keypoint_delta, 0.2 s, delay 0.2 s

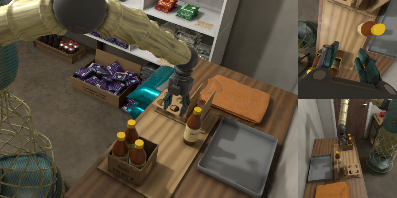R 176 793 875, -1 100 -2, 86 0 -51, 58. Camera 1051, 6 66 75, 100 -9 0

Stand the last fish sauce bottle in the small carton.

R584500531502501503502501503
